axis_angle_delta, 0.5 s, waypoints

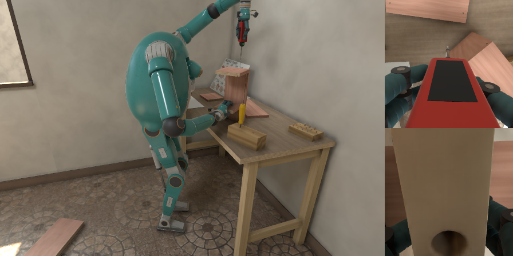R 365 30 864, 45 89 0, -1 0 100, 11, tips 0 -14 144, 12 14 146, -12 14 146. L 419 150 1249, 0 3 -100, 30 -95 -3, 35, tips 0 26 145, 12 -26 146, -12 -26 146. Base. Camera 234 -1325 1325, -6 91 -41, 100 7 1

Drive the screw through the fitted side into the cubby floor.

right position: 0.0 0.2 -0.1; rotation: -0.85 0.51 0.11 0.6; gripper: 0.0; thumb: 0.0 4.0 -3.0; index: 0.0 -3.6 -2.2; middle: 0.0 -3.6 -2.1
left position: -2.8 -5.2 2.8; rotation: -0.25 0.15 0.96 6.5; gripper: 2.0; thumb: 0.0 -4.5 -2.5; index: 0.0 4.0 -2.2; middle: 0.0 3.9 -1.9
base: 0.0 0.0 0.0
